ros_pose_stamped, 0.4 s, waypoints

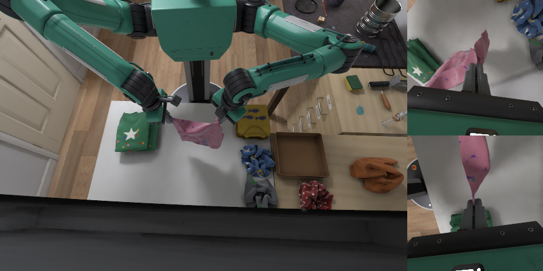R 516 -118 311, 2 24 -97, 100 -9 0, 2. L 533 77 321, -2 -15 -99, 77 63 -11, 2. Base. Camera 852 -2 970, -37 1 -93, 6 100 -1
right_pose: {position: {x: 0.5157, y: -0.1182, z: 0.3107}, orientation: {x: -0.734, y: -0.669, z: -0.089, w: 0.084}}
right_gripper: {position: 0.0021}
left_pose: {position: {x: 0.5328, y: 0.0766, z: 0.3205}, orientation: {x: 0.422, y: 0.903, z: -0.074, w: 0.024}}
left_gripper: {position: 0.0020}
base: {forward: 0.0000, left: 0.0000, turn_left: 0.000}

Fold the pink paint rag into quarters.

right_gripper: {position: 0.0051}
left_gripper: {position: 0.0004}
base: {forward: 0.0000, left: 0.0001, turn_left: 0.000}
